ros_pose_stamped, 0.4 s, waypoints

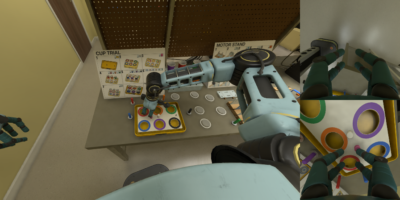R 421 -117 58, 6 7 -100, -77 64 0, 27, tips 19 -21 131, 19 22 132, -19 21 131, -19 -21 131. L 410 420 160, 0 0 -100, 98 17 0, 24, tips 19 20 131, 19 -20 131, -19 -20 131, -19 20 131. Base. Head -18 52. Camera 125 -23 562, 58 -19 -79, -31 -95 0
right_pose: {position: {x: 0.4213, y: -0.1175, z: 0.0581}, orientation: {x: -0.423, y: 0.905, z: 0.022, w: 0.041}}
right_gripper: {position: 0.0269}
right_thumb: {thumb_x: 0.0187, thumb_y: -0.0213, thumb_z: 0.1312}
right_index: {index_x: 0.0186, index_y: 0.0218, index_z: 0.1316}
right_middle: {middle_x: -0.0186, middle_y: 0.0207, middle_z: 0.1312}
right_ring: {ring_x: -0.0186, ring_y: -0.0208, ring_z: 0.1311}
left_pose: {position: {x: 0.4101, y: 0.4200, z: 0.1603}, orientation: {x: -0.643, y: -0.766, z: 0.000, w: 0.000}}
left_gripper: {position: 0.0237}
left_thumb: {thumb_x: 0.0186, thumb_y: 0.0200, thumb_z: 0.1311}
left_index: {index_x: 0.0186, index_y: -0.0199, index_z: 0.1310}
left_middle: {middle_x: -0.0186, middle_y: -0.0202, middle_z: 0.1312}
left_ring: {ring_x: -0.0186, ring_y: 0.0196, ring_z: 0.1309}
base: {forward: 0.0000, left: 0.0000, turn_left: 0.000}
head: {pan: -0.316, tilt: 0.909}

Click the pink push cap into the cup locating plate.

right_pose: {position: {x: 0.4076, y: -0.1056, z: 0.0557}, orientation: {x: -0.423, y: 0.906, z: 0.007, w: 0.016}}
right_gripper: {position: 0.0263}
right_index: {index_x: 0.0186, index_y: 0.0212, index_z: 0.1310}
right_middle: {middle_x: -0.0186, middle_y: 0.0205, middle_z: 0.1310}
right_ring: {ring_x: -0.0186, ring_y: -0.0204, ring_z: 0.1305}
left_pose: {position: {x: 0.4092, y: 0.4203, z: 0.1608}, orientation: {x: -0.643, y: -0.766, z: -0.001, w: -0.001}}
left_middle: {middle_x: -0.0186, middle_y: -0.0199, middle_z: 0.1308}
left_ring: {ring_x: -0.0186, ring_y: 0.0196, ring_z: 0.1306}
